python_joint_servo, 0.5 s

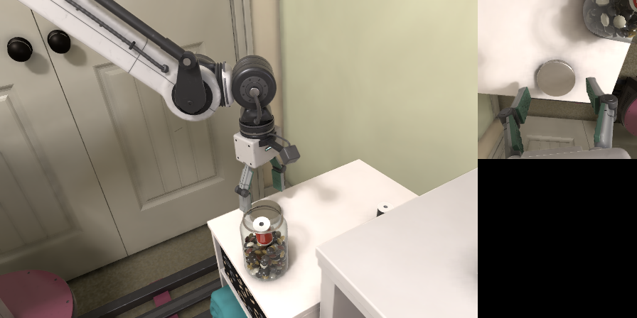R joints 27 57 133 0 90 -132, 725 -348 50, 0 0 -100, -96 -27 0, 84. Torso joints 185. Camera 467 -852 509, 33 78 -54, 89 -45 -10
arm.servo_j([0.463, 0.999, 2.325, -0.003, 1.569, -2.308])
arm.gripper.move(0.084)
torso.move(0.185)

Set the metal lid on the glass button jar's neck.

arm.servo_j([0.463, 1.043, 2.354, -0.003, 1.569, -2.307])
